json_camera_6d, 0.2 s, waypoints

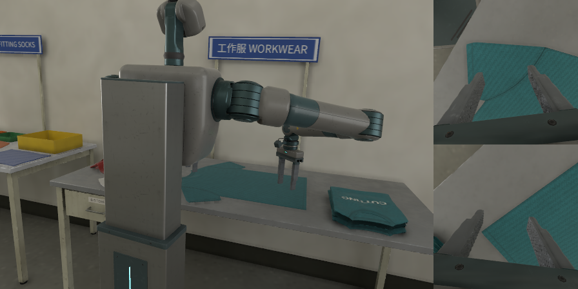R 317 179 1346, -5 98 22, -46 -21 86, 74. L -125 111 1461, -5 98 22, -46 -21 86, 74. Base. Camera 1375, 5 -97 -22
{"right": {"position": [0.317, 0.179, 1.346], "rotation": [-0.886, 0.057, -0.460, -0.461, -0.215, 0.861], "gripper": 0.074}, "left": {"position": [-0.125, 0.111, 1.461], "rotation": [-0.886, 0.059, -0.460, -0.461, -0.214, 0.861], "gripper": 0.074}, "base": [0.000, 0.000, 0.000]}

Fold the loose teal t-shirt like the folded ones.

{"right": {"position": [0.351, 0.198, 1.358], "rotation": [-0.987, -0.011, -0.159, -0.153, -0.217, 0.964], "gripper": 0.059}, "left": {"position": [-0.121, 0.143, 1.436], "rotation": [-0.987, -0.014, -0.160, -0.153, -0.223, 0.963], "gripper": 0.059}, "base": [0.000, 0.000, 0.000]}
